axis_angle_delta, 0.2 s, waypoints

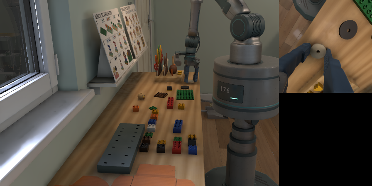R -36 -430 22, 10 -6 -99, 87 -48 12, 44. Base. Camera 1433 776 569, -63 -71 -31, -74 67 -4

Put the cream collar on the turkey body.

position: -0.1 -0.5 2.9; rotation: 0.02 0.00 1.00 3.0; gripper: 4.1
base: 0.0 0.0 0.0
